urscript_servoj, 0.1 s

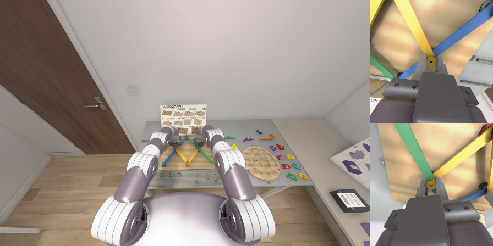R joints -7 85 14 41 0 39 164, 569 -125 57, 1 0 -100, -40 92 0, 25. L joints -14 90 8 39 0 43 -164, 569 65 57, 0 0 -100, -4 100 0, 27. Torso joints 882. Base. Camera 24 -2 965, 67 -1 -74, -2 -100 0
servoj([-0.1247, 1.4867, 0.2419, 0.7192, 0.0034, 0.6855, 2.8550]) # right
rq_move(186) # right
servoj([-0.2383, 1.5728, 0.1412, 0.6764, -0.0003, 0.7465, -2.8597]) # left
rq_move(182) # left
set_torso([0.882])
set_base([0.000, 0.000, 0.0000])

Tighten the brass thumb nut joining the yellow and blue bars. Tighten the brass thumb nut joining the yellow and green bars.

servoj([-0.1249, 1.4904, 0.2391, 0.7153, 0.0080, 0.6918, 2.3396]) # right
rq_move(146) # right
servoj([-0.2388, 1.5632, 0.1507, 0.6843, -0.0057, 0.7357, -2.3386]) # left
rq_move(148) # left
